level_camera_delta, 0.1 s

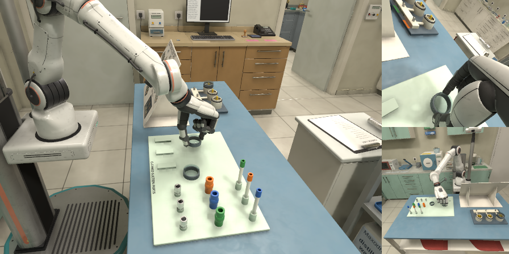R 30 490 732, 0 100 -1, 78 1 63, 27, tips 21 33 177, 21 100 178, 9 62 93, -14 58 83, -30 58 75. Base. Camera 541, 2 52 86, 100 -4 0

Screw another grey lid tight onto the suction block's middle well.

R499497501500500500485t501516497i501485497m500502497r499502497l500501497 B500500500
